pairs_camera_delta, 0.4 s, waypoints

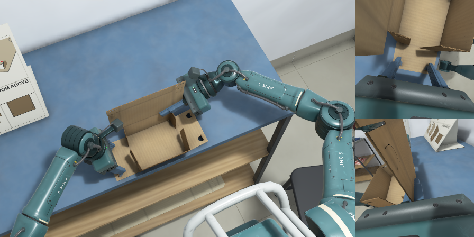R -39 -21 1327, -86 48 17, -41 -85 32, 1. L -172 110 1323, 31 28 91, 42 82 -39, 70. Base. Camera 1262, 1 -44 -90

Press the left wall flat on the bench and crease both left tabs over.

R: position x=+1 y=-1 z=+1 rotation rx=+1.1 ry=-0.2 rz=-0.3 grip=-1 | L: position x=-10 y=+7 z=+4 rotation rx=+0.0 ry=+0.6 rz=-0.5 | base forward=+0 left=+0 turn_left=+0.0
